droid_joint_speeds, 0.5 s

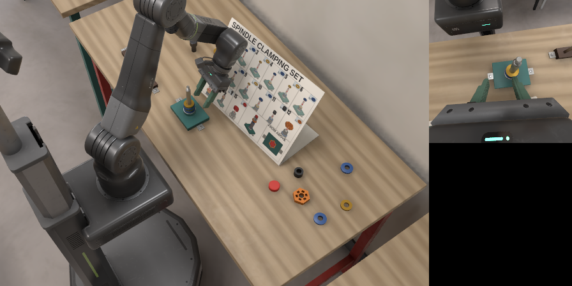R joints -18 42 90 11 77 16, 420 90 952, -51 3 -86, 5 100 0, 51. Torso joints 499. Base. Camera -123 -792 2249, 31 46 -83, 83 -56 0

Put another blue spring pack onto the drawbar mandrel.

[0.45, -0.06, -0.05, -0.24, 0.09, -0.33, 0.54, 0.000, 0.000, 0.000, 0.000]
